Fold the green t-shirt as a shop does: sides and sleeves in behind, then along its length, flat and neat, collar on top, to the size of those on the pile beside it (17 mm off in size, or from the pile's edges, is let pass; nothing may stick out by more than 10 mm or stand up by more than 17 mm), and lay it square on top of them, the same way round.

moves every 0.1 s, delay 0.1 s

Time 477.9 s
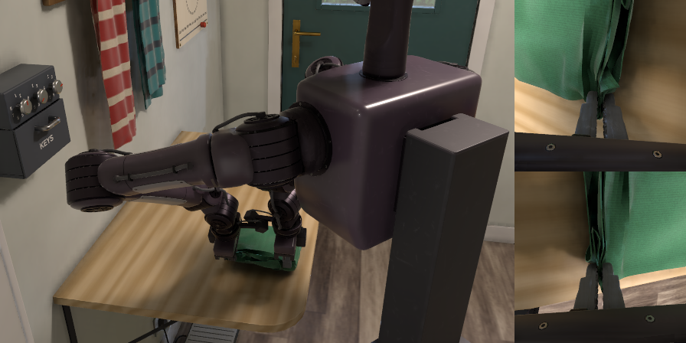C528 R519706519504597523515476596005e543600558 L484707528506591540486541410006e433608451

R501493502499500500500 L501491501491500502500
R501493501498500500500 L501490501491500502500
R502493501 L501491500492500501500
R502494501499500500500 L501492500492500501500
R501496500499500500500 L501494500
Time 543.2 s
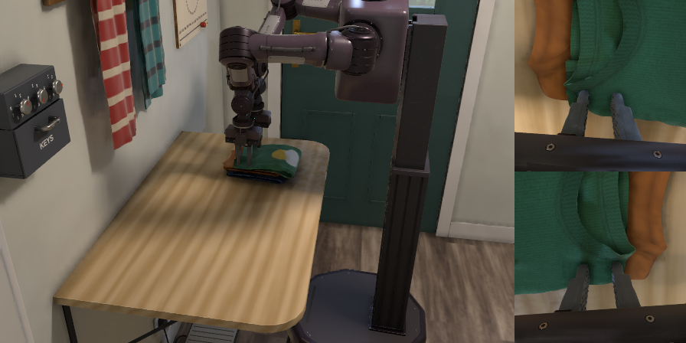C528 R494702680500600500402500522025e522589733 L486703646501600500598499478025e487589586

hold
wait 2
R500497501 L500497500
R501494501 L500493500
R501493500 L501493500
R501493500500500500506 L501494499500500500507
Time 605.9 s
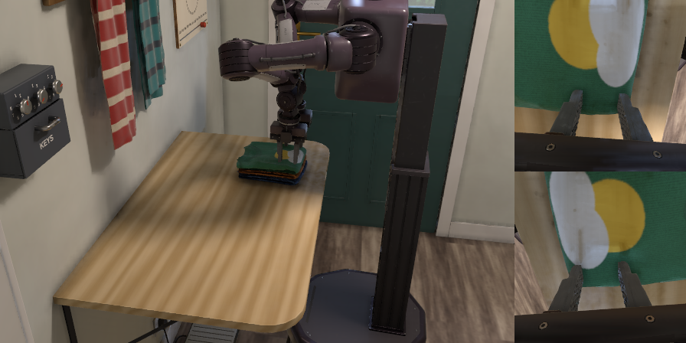C528 R529695669500600500403500523040e523595735 L522695639500600500597500476040e488595583

R501489499500499500497 L501488500500498500497
R500489500500499500500 L499489499e500491497
R499489501500499500493 L498490498e499490496
R497489503 L496490498500500500493
R495490504500500500489 L494490497500500500492
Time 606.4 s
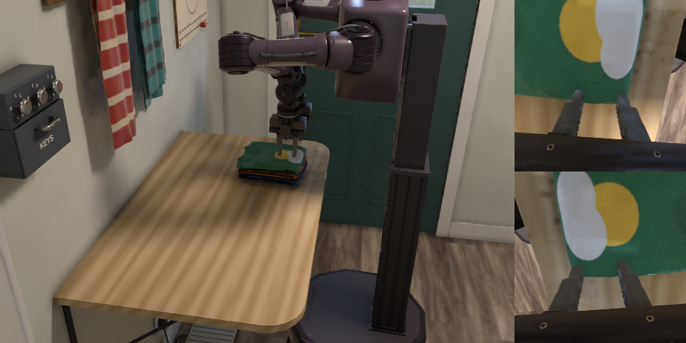C528 R528689670500600500402500522032e524590736 L521690638500600500598500478033e488590581

R493490505 L491489497
R492490506500500500496 L490489496500500500496
R491489507 L489490495
R492490507 L489491495
R495494504 L493494497
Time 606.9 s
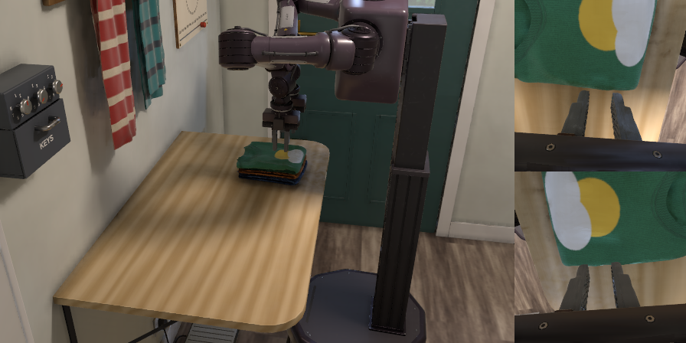C528 R523684673500600500402500522025e527586740 L515684636500600500598500478025e488586574

hold
hold
hold
R501494504500500500507 L499493494500500500507
R502487507500500500514 L497487488500500500514
R502484508 L496485487
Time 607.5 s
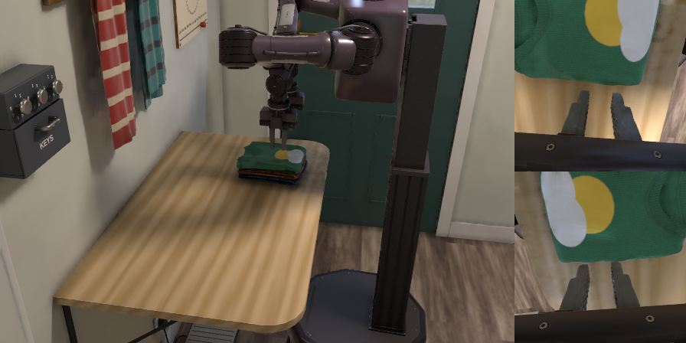C528 R522682675500600500402500522025e529584742 L514681634500600500598500478025e489584570

R502485508500500500521e508484507 L496485487500500500521e506488483
R501485508e508483506 L496485488e507482486
R501485508500500500507e509488507 L496485488500500500507e508479487
R502485508e510490508 L496485488e509483485
R501485508500500500507e510486506 L496485487500500500507
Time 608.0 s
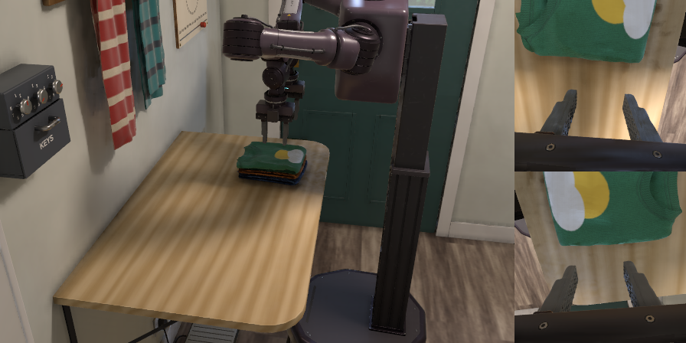C528 R522673679500600500402500522053e534577747 L511673627500600500598501478053e494575561

R501485508e511485506 L496485487
R502485508500500500507e512484506 L496485487499500500506
R502486508e512487507 L496486487
R501485509500500500507 L496485488500500500507e511490483
R501485509 L496485488e513489483
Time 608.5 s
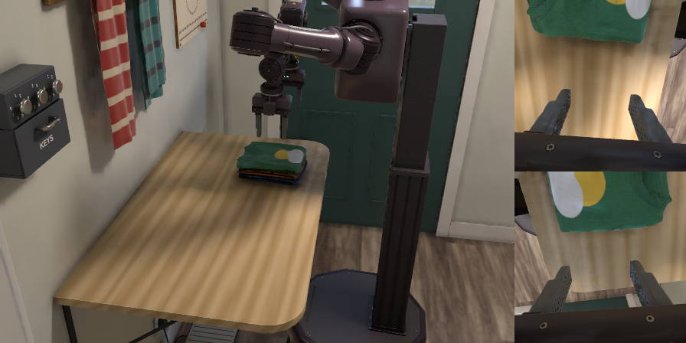C528 R523666683500600500402500522067e540570750 L509666620500600500598500478066e498571553

R502485508500500500506e512489505 L496485487500500500507e514490485
R502485508e512488504 L496485487e514491485
R501486507 L496486488
R501492504 L498492493
hold
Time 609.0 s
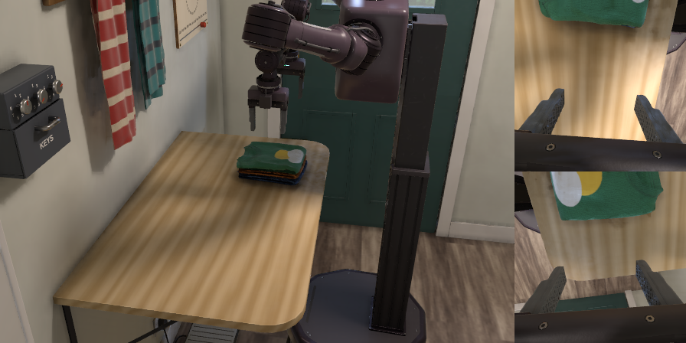C528 R523658688499600499402500522079e547565754 L506657613500600501598500478080e507566543

hold
hold
hold
R502499500
hold
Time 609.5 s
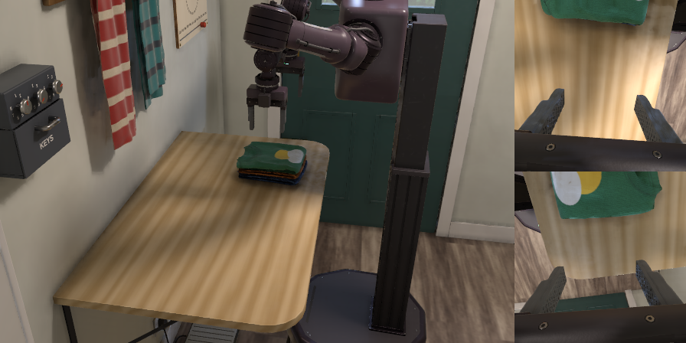C528 R523658688500600500402500522079e547565754 L505657613500600500598500478080e506566543

hold
R501499501 L501499500
hold
hold
hold
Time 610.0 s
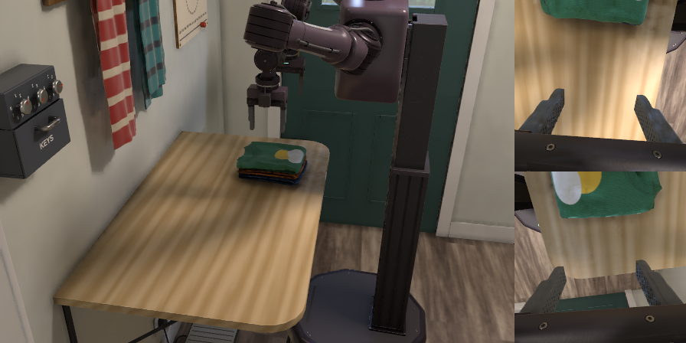C528 R523657689500600500402500522079e548565754 L505657613500600500598500478080e506566543

hold
hold
hold
hold
hold
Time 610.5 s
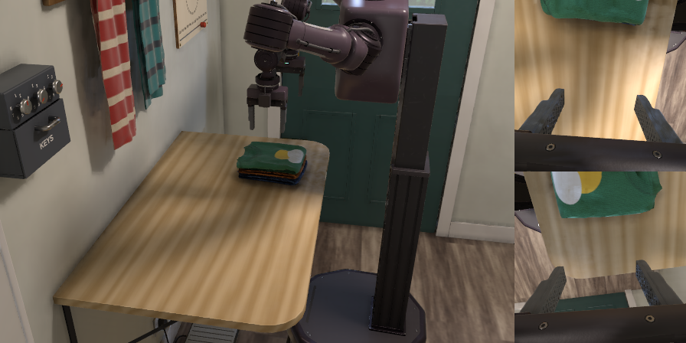C528 R523657689500600500402500522079e548565754 L506657613500600500598500478080e506566543

hold
hold
hold
hold
hold
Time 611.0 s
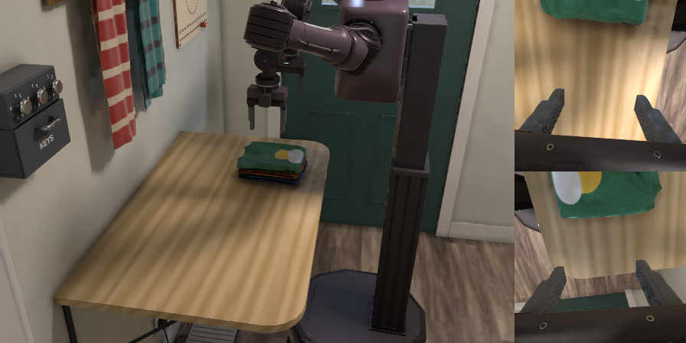C528 R523657689500600500402500522079e548565754 L506657613500600500598500478080e506566543

done
